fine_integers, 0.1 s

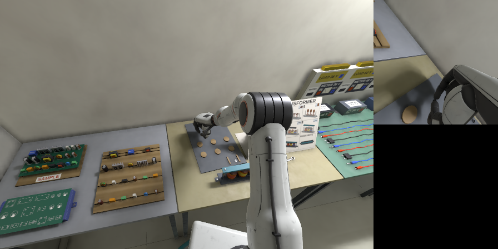R 711 239 38, 2 2 -100, 66 75 3, 0, tips 24 51 155, 26 80 157, 9 63 92, -14 60 82, -31 58 74. Base. Camera 21 175 859, 67 15 -73, 22 -98 0
71107,23855,3802,11026,29262,483,0,2437,5111,15536,2613,7975,15720,941,6285,9172,-1427,6004,8188,-3117,5798,7439,0,0,0

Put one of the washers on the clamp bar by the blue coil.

69235,20831,7244,11243,29177,475,0,2474,5514,15391,2626,7599,15567,938,6285,9157,-1437,6026,8144,-3018,5783,7494,-1,-24,1
